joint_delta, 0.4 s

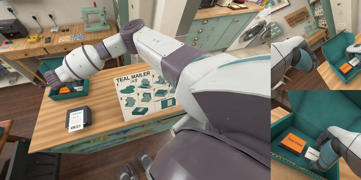R joints 90 16 -106 91 44 -82 111, 710 65 36, -1 0 -100, 91 -41 -1, 55, tips 21 21 153, 29 99 155, 6 95 154. L joints 66 50 -39 85 87 -67 -14, 785 296 280, 3 -25 -97, -78 61 -17, 0, tips 15 -53 152, 26 -62 154, 9 -56 79. Torso joints 558. Base. Head -36 56. Camera 100 -41 646, 45 -33 -83, -58 -81 0

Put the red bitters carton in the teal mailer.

R556526528573552447495498t500500500i500497499m500500500 L499500499499500500500500t510467485i507531483m500500500 B500500500
